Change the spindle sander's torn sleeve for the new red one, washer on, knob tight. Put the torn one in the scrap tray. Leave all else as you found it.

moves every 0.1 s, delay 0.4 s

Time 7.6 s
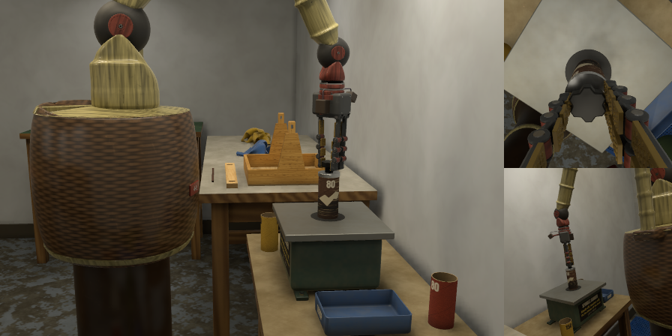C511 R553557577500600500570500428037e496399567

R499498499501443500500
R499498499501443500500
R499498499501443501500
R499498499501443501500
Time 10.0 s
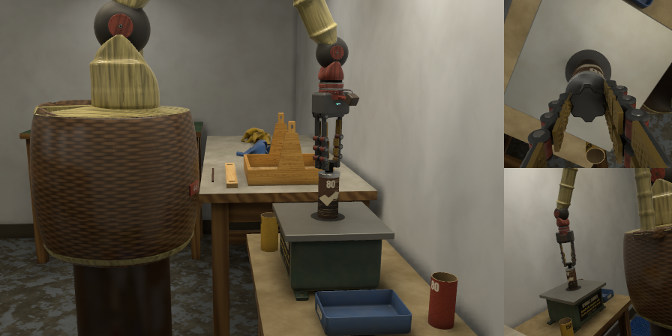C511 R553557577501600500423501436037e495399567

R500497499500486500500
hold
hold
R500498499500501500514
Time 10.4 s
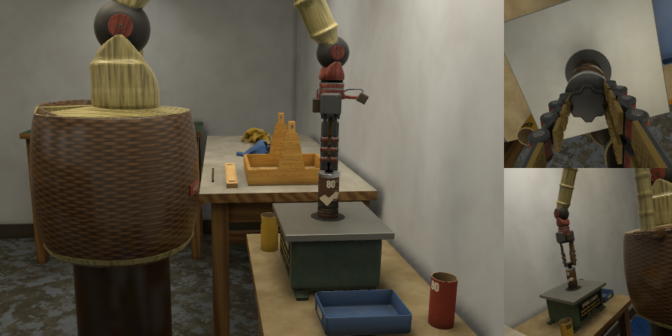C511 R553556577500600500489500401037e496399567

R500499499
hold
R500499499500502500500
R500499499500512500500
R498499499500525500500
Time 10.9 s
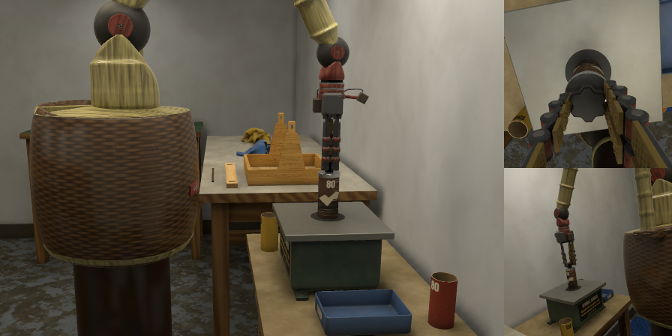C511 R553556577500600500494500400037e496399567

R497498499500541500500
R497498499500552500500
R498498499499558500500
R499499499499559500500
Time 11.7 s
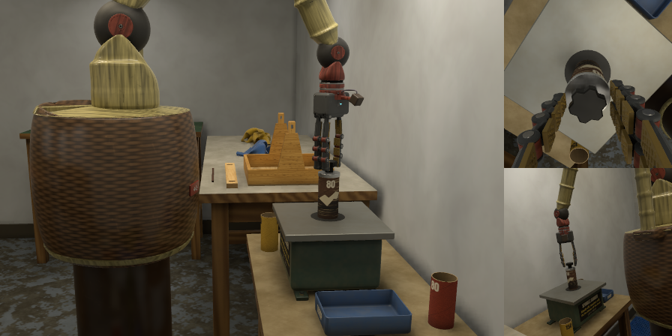C511 R553557576500600500421500438051e496399567

R498498499500559500500
R498498499499559500500
R499498499499559500500
R499498500500558500500
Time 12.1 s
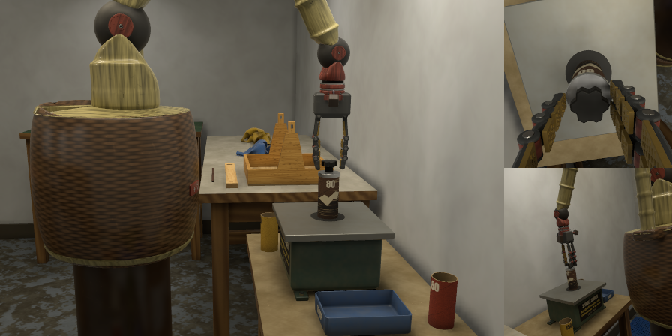C511 R553557576500600500401500517051e496400567

R499498499500558500500
R499498499500559500500
R499499499500559500500
R498499499500559500500
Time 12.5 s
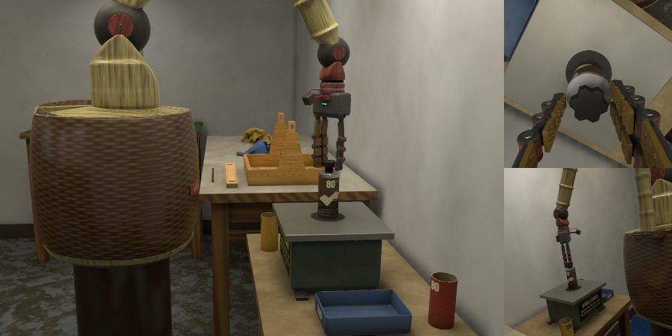C511 R553557576500600499447501585051e496400567

R498498499499558500500
R499498499499558500500
R499498500500559500500
R498498499500559500500
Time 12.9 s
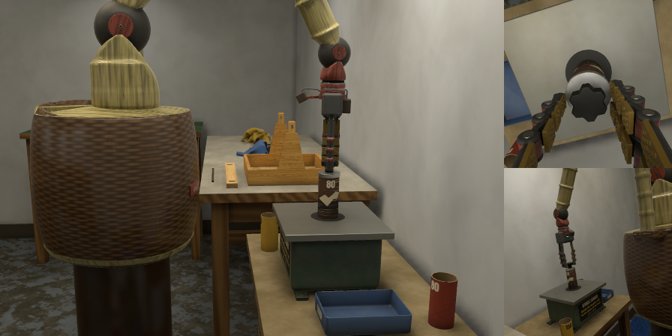C511 R553557576500600500527500596051e496400567

R499498499500559499500
R499498499499558500481
R498499500500558500500
R499498500500555500500
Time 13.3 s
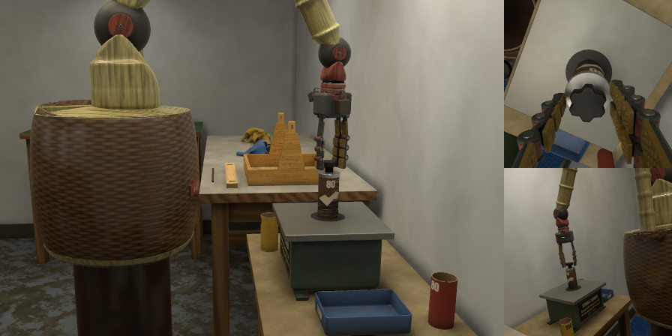C511 R553557577499600500590501544051e496400567

R498498499500536500500
R499498499500512500500
R499499499500490500500
R499499499500474499500
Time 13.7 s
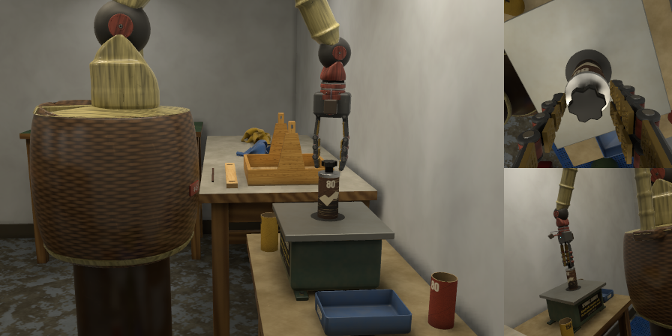C511 R553557577499600501593501464050e496400567

R499498499500459499500
R499498499500448500493
R499498499500442500500
R499498499501441500500
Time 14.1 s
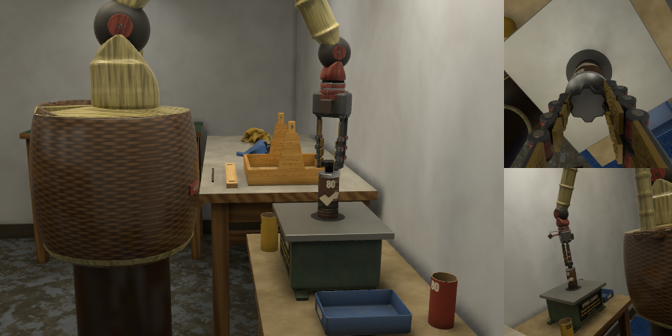C511 R553557577499600501589501454038e496400567

R499498499501441500500
R499498499501441500500
R499498499501442500500
R499498499501442500500
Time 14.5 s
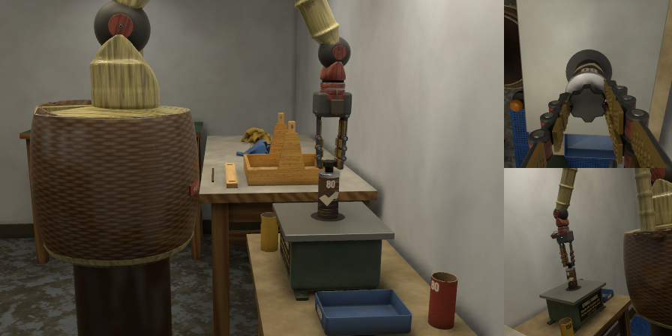C511 R553557577499600500597501526037e496400567

R499498498501441500500
R499497498501441500500
R499497498501441500500
R499497498501441501500
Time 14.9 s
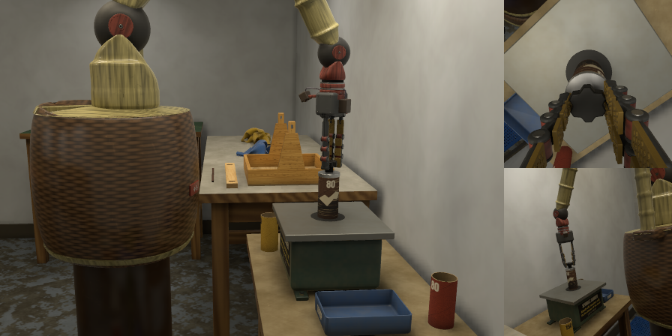C511 R553556577500600499546501589037e496400567

R499497498501441501500
R499497498501442501500
R499497498501442501500
R499497498501441501500
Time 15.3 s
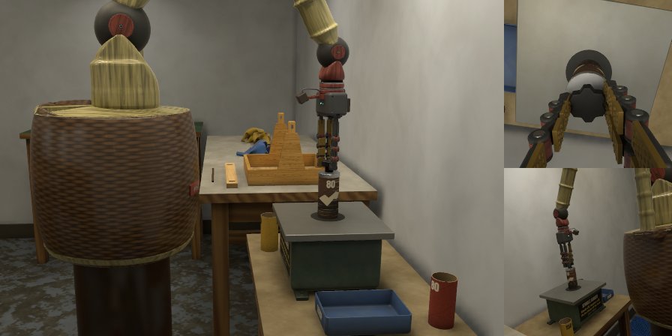C511 R553556577500600499465501594037e495400567

R499497498501441501500
R499497498501441501500
R500497498500441501500
R500496498500441501500
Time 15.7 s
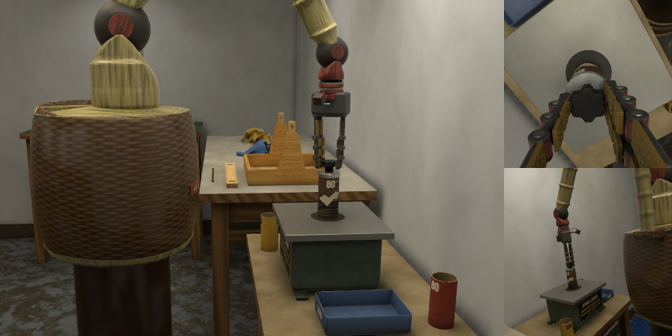C511 R553556577501600499407501537037e495399567

R500496498500442501500
R500496498500442501500
R500496498500441500500
R500496499500445500500
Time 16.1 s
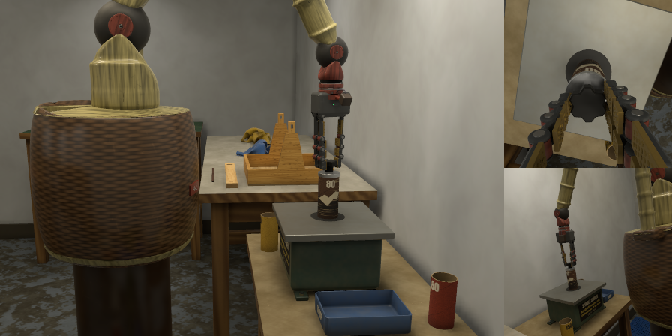C511 R553556577501600500411501455037e495399567

R500496499500465500500
R500496499500486500500
hold
hold
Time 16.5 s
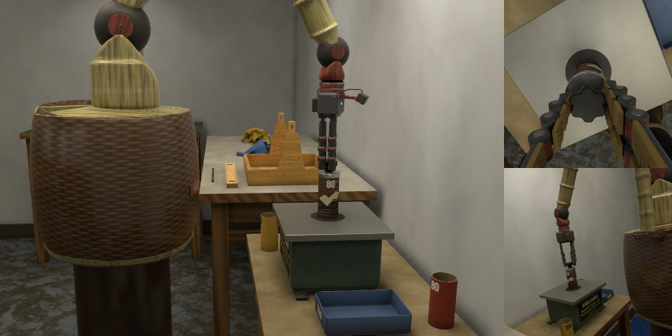C511 R553556577500600501473501404037e495399566

R500497499500500500513
R500498499
R500498499500501500500
R500498499500503500500
R499498499500513500500
R498499499500525500500
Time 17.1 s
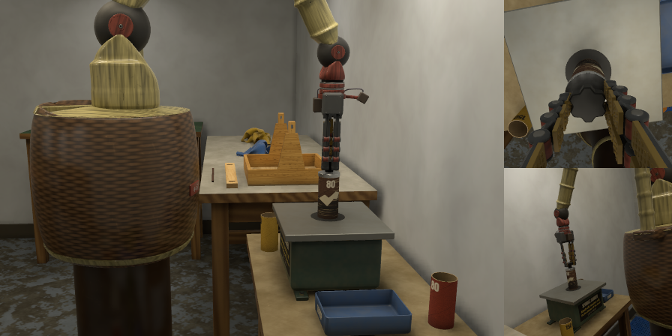C511 R553556577500600501494501400037e495400567

R498499499499540500500
R498498499499552500500
R498498499500558500500
R499498499500559500500
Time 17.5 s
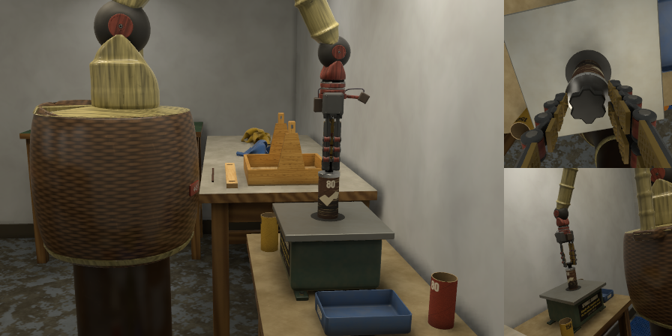C511 R553556576500600501487501401050e495400567

R499498499499558500500
R499498500499558500500
R498499500500559500500
R499499499500559499500
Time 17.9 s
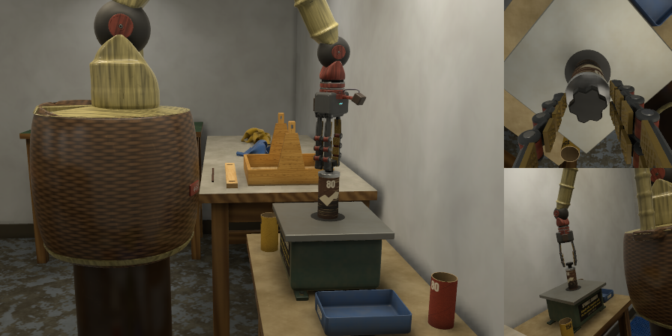C511 R553556576500600500428500431050e495400567

R499498499499559500500
R499498499499559500500
R499498499500559500500
R498498499500558500500
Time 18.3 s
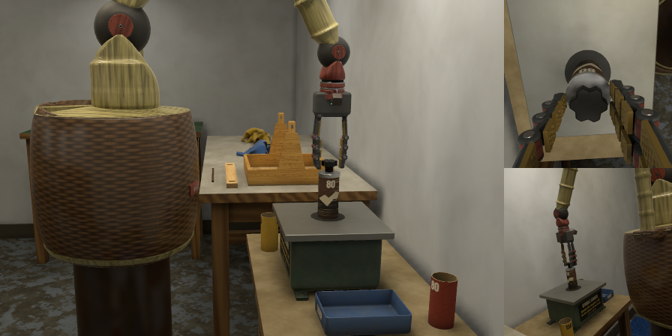C511 R553556577500600500400500507050e495400567

R498498499500558500500
R499498499500559500500
R499498499500559500500
R499498499499559500500
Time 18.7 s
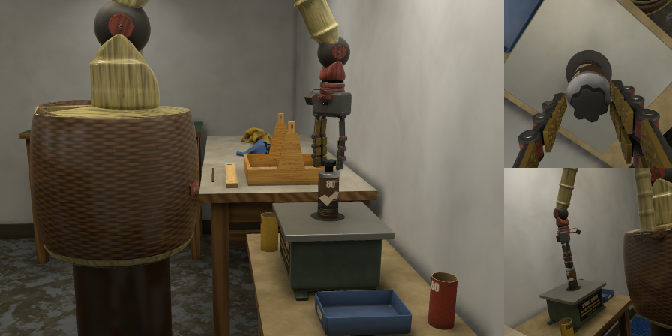C511 R553556576500600499438500579050e495400567

R498499499499558500500
R498499500500558500500
R498498500500559500500
R499498499500559500500
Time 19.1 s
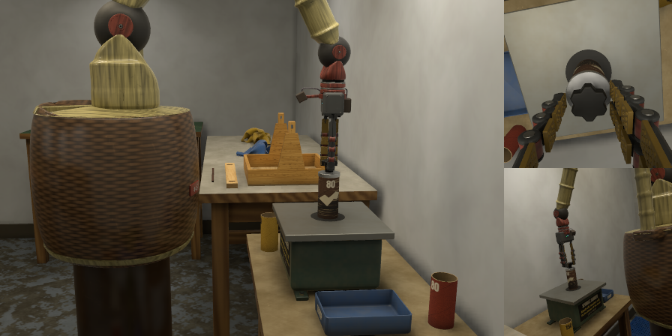C511 R553556576500600500517500599050e495400567

R499498499499558500500
R498498499499558500481
R498498500500559499500
R498498499500555499500
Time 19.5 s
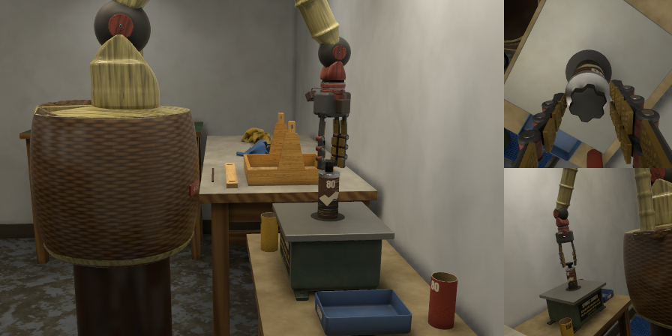C511 R553556577499600500584501554050e495400567

R499498499500535500500
R500498499500512500500
R499499499500490500500
R498499499500475500500
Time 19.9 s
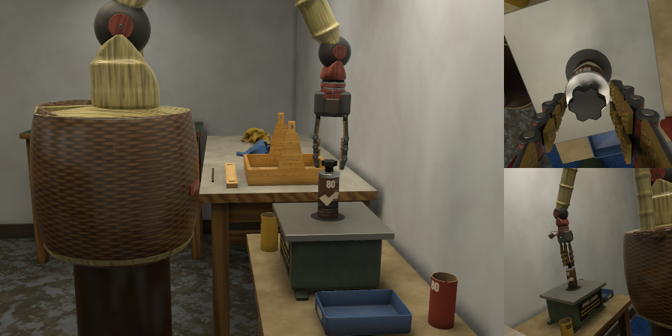C511 R553556577500600500596501473050e495400567

R499498499500459500500
R499498499500448500500
R499498499501442500492
R499498499501441500500
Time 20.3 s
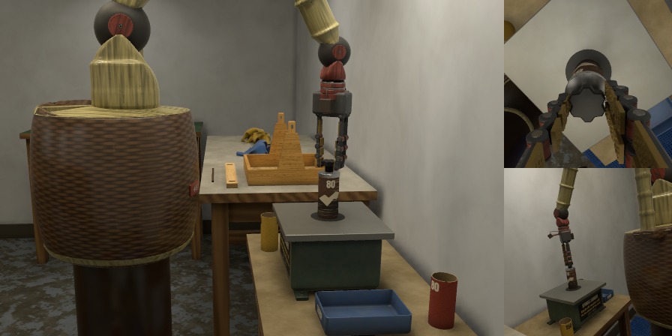C511 R553556577499600500587501450038e495400567

R499498499501441500500
R499498499501441500500
R499498499501441500500
R499498498501442500500
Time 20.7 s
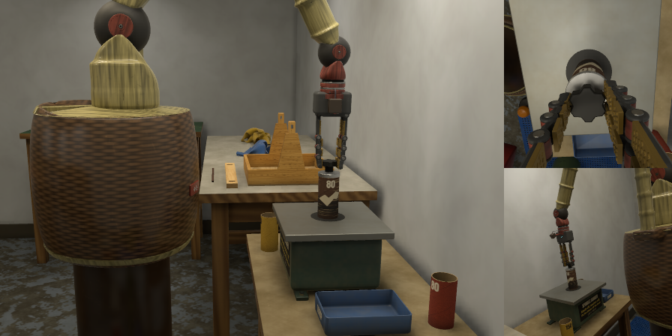C511 R553556577499600500599501515038e495400567

R499498498501442500500
R499497498501441501500
R499497498501441501500
R499497498501441501500
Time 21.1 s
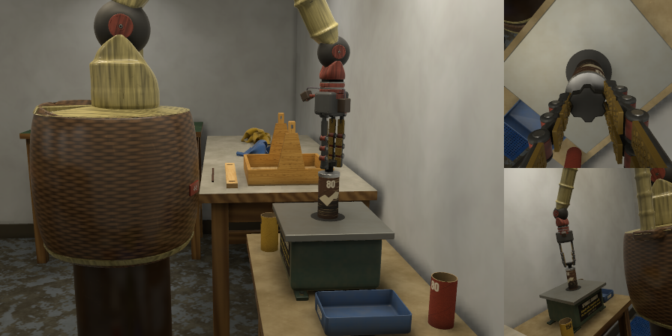C511 R553556577500600499555501584037e495400567

R499497498501441500500
R499497498501441501500
R499497498501441501500
R499497498501441501500
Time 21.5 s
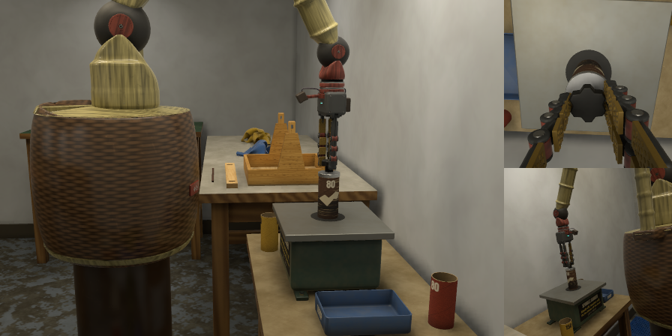C511 R553556577500600499475501597037e495400567

R499497498501442501500
R499497498501442501500
R500496498500441501500
R500496498500441501500
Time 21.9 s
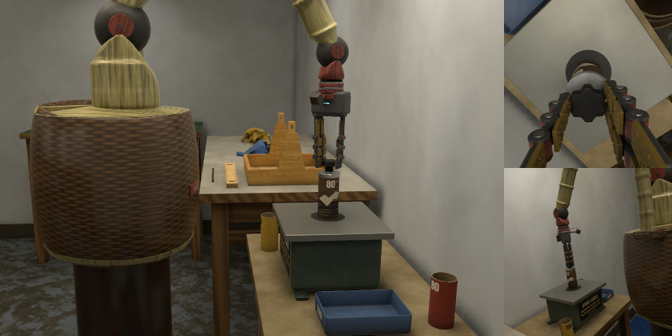C511 R553556577501600499411501546037e494399567

R500496498500441501500
R500496498500441500500
R500496498500441500500
R500496499500445500500
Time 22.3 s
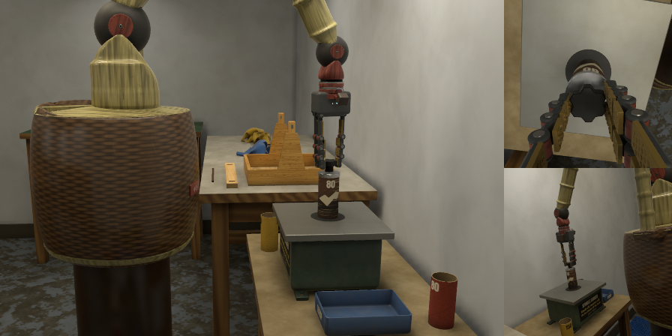C511 R553556577501600500406501465037e494399567

R500496499500465500500
R500496499500486500500
hold
hold
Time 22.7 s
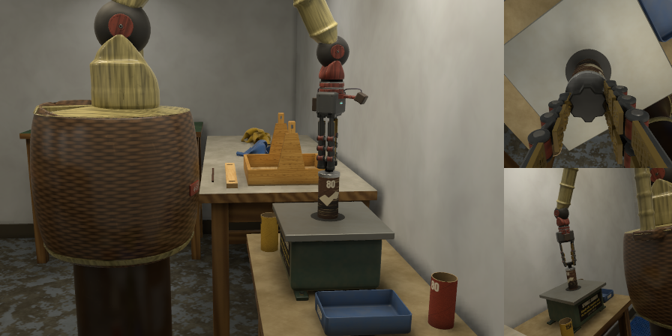C511 R553556577500600501463501407037e494399566

R500497499500501500513
R500498499
hold
R500498499500503500500
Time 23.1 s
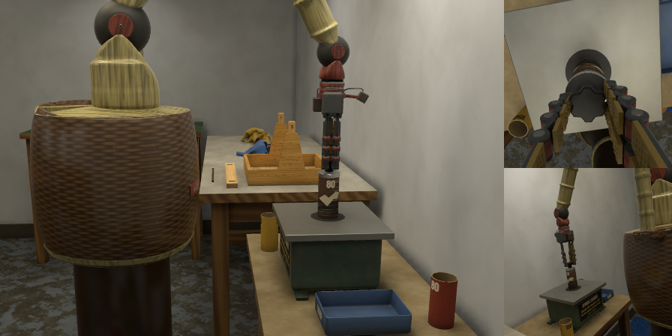C511 R553556577500600501494501400037e494399566

R500498499500513500500
R498499499500525500500
R498499499500540500500
R498498499499552500500
R498498499499558500500
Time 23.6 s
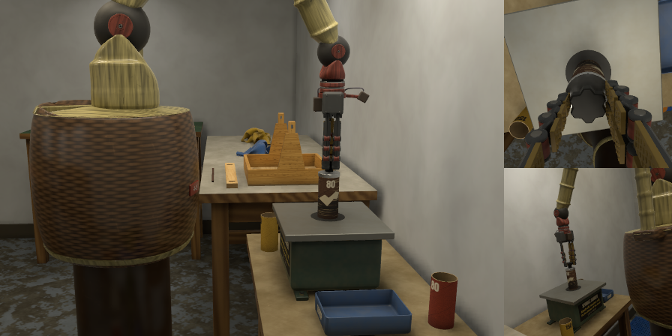C511 R553556577500600500491501400044e495400566

R498498499500559500500
R498499499500559500500
R499498499500559500500
R499498500500558500500
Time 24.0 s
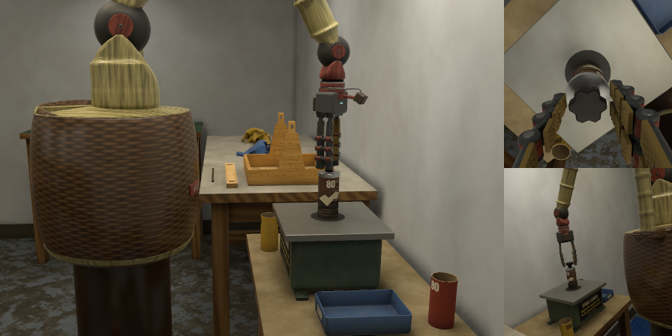C511 R553556576500600500436500423050e495400567

R499498500500558500500
R499498499499559500500
R499498499499559500500
R499498499500559500500
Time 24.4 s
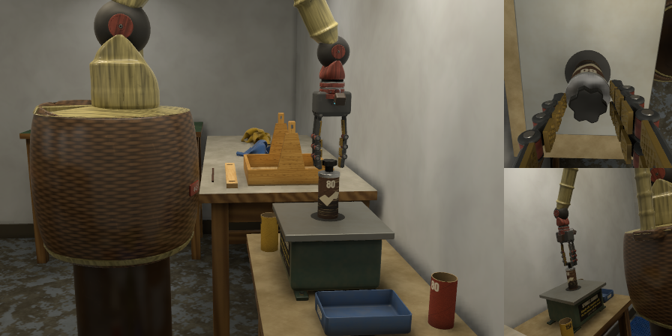C511 R553556576500600500400500496050e495400567

R498499499500558500500
R498499499500558500500
R498498499500559500500
R498498499500559500500
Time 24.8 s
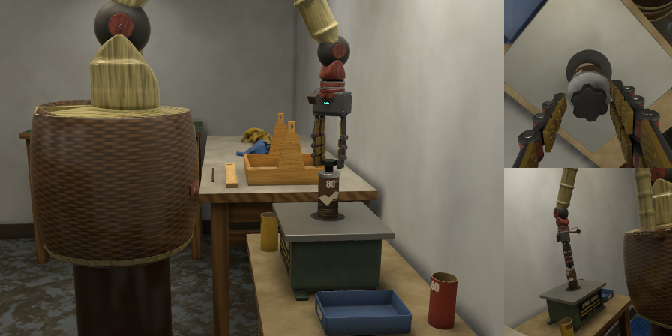C511 R553556577500600499430501572050e495400567

R499498499499559500500
R499498499499559500500
R499498500500558500500
R498498500500558500500
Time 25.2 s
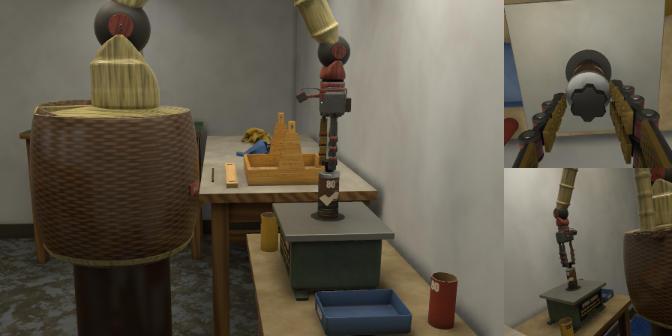C511 R553556576500600500507500600050e495400567

R498498499500559500500
R498498499500559500500
R499499499500559500481
R499499499499558500500
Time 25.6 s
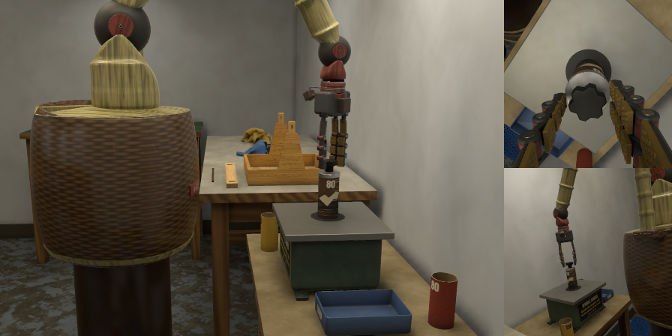C511 R553556577499600500578501562050e495400567

R499498499499554500500
R498498500500535499500
R498498499500513499500
R498498499500491500500
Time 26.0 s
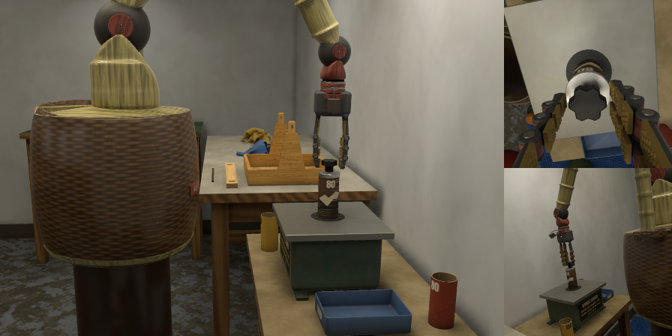C511 R553556576499600501599501483050e495400566

R499498499500474500500
R499498499500458500500
R499498499500448500492
R499498499501443500500
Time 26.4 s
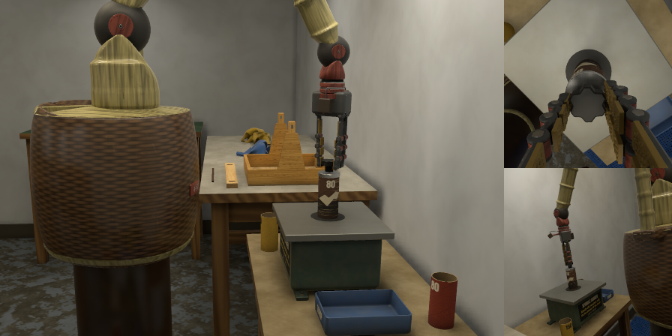C511 R553556577500600500584500446038e494400567

R499498499501441500500
R499497499501441500500
R499497499501441500500
R499497499501442500500
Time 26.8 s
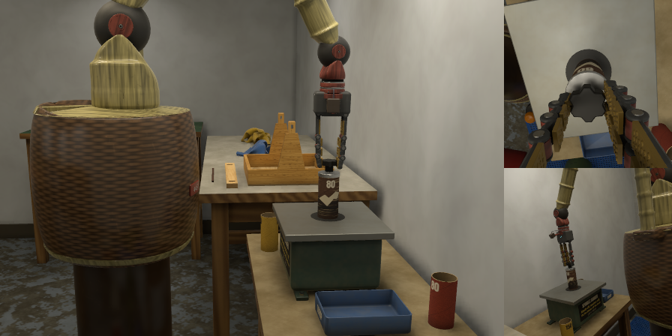C511 R553556577500600500600500505037e495400567

R499497499501441500504
R499497499501441501500
R499497498501441501500
R499497498501442501500
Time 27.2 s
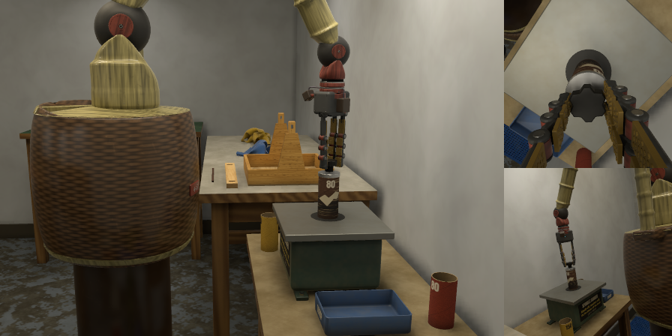C511 R553556577500600499563500578037e494400567

R499497498500441500500
R499497498501441500500
R499496498501441500500
R499496498501441500500
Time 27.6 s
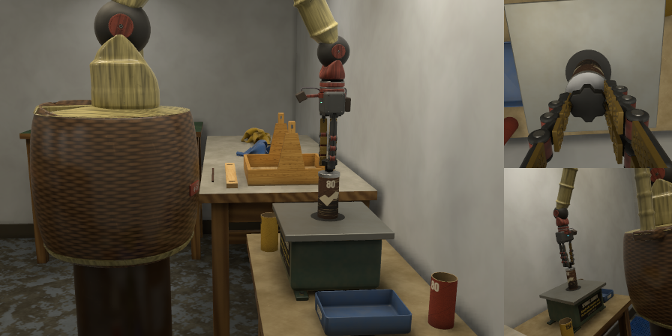C511 R553556577500600499485501599037e494400567

R499496498501441501500
R499496498500442501500
R499496498500442500500
R499496498500441500500
